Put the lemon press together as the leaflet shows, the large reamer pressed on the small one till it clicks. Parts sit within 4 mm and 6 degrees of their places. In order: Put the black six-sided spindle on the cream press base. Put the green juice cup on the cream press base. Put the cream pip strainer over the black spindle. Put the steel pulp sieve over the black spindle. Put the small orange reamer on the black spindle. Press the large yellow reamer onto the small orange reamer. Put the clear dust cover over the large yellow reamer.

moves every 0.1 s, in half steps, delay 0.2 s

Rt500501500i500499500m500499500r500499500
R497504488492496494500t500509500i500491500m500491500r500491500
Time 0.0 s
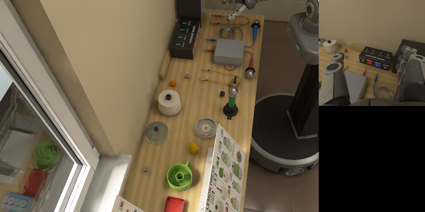C556 R560826639404527493492500600152t500408676i530590678m500590678r470590678e635710630

R495512472482490486500t500512500i500488500m500488500r500488500
R493518454471484474500t500511499i500489499m500489499r500489499
R492520440465480465500t500508499i500490499m500490499r500490499
R495520429462478456500t500507500i500489500m500489500r500489500
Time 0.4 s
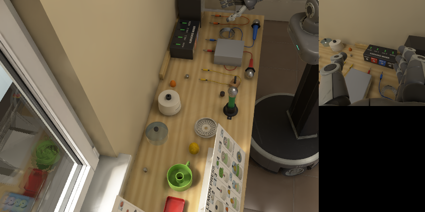C556 R559829631410538479485518597134t500420676i530577678m500577678r470577678e630708626

R499520422462480447500t500506500i500488500m500488500r500488500
R503520419467482440500t500507500i500488500m500488500r500488500
R505520420474484434500t500507499i500488500m500488500r500488500
R510518423483490432500t500508499i500488500m500488500r500488500
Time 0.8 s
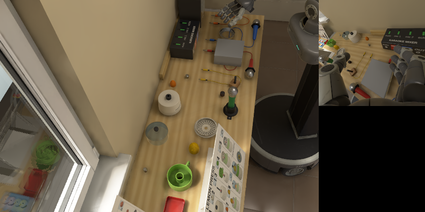C556 R560835613435561454486550585113t500427676i530563678m500563678r470563678e615701614

R512516425492494434500t500509499i500488500m500488500r500488500
R516514430499496438500t500510500i500488500m500488500r500488500
R516514438508498442500t500510500i500488500m500488500r500488500e452478407
R515514445514500447500t500511500i500488500m500488500r500488500
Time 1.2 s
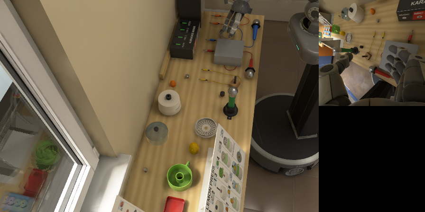C556 R563838599467579448507557582092t500435676i530551678m500551678r470551678e600695594

R516512449520504454500t500511500i500488500m500488500r500488500
R515510451525506461500t500511500i500488500m500488500r500488500
R514510455526506465500t500512500i500489500m500489500r500489500
R512514458530508470500t500512500i500495500m500495500r500495500
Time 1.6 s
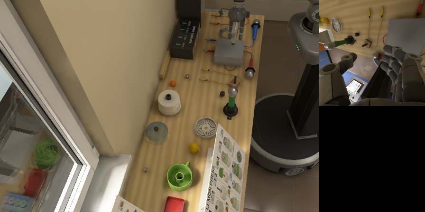C556 R568842587498593463529536589063t500449676i530535678m500535678r470535678e593691574

R510516458536508477500t500512500i500496500m500496500r500496500e485496399
R510516458539508482500t500512500e495496402
R508518459538510487500t500507500i500499500m500499500r500499500e497500406
R505520462538510495500t500506499i500496499m500496499r500496499e501502411
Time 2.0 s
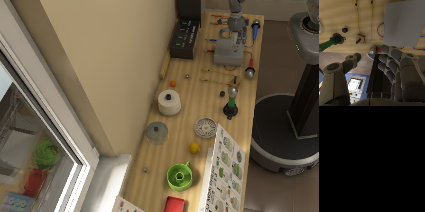C556 R570845579512599488539506592044t500462676i530530678m500530678r470530678e589690552

R503522462536510504500t500503500i500500501m500500501r500499500e505504412
R503524462535510508500t500506499i500497500m500497500r500497500e504514406
R501528461536510514500t500501500i500501500m500501500r500502500e505522394
R496536451535510526500t500502501i500501500m500501500
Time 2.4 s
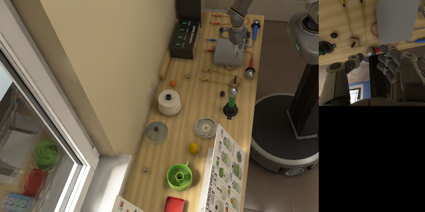C556 R571850572510599510546486588039t500466675i530528678m500528678r470528678e590691533

R494542444536510537500r500502500
R495540448528508540500t500501500
R496538450518504541500t500501500e495544439
R495538454510504541500e489552445
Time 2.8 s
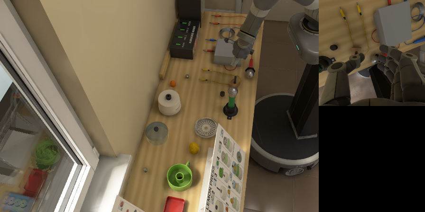C556 R569858561488593534557478579038t500468676i530529678m500529678r470529678e591699511

R493534456505502536500e484550459
R497526464501500529500e481544474
R499516480498498517500
R501506494
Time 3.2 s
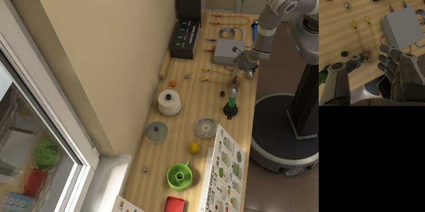C556 R567865552466585539563491577038t500468676i530529678m500529678r470529678e589710501

R500500500500500502500
hold
hold
hold
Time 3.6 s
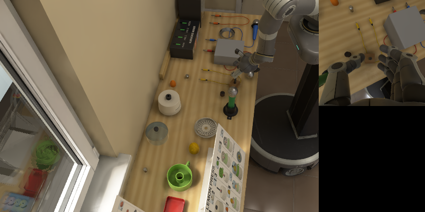C556 R567865551463584538563493577038t500468676i530529678m500529678r470529678e588711500

R504528501498496500500
R506554501498494500500
R504566501500492500500
R504564501500492500500
